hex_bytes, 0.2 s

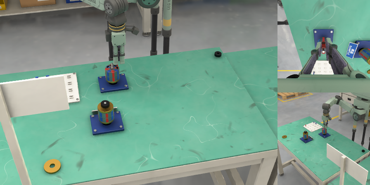R -87 956 1281, 0 100 0, 20 0 -98, 12. Base. Camera 1088, 0 67 75, 100 0 0

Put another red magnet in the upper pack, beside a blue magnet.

80180081B800800800F0B800800800
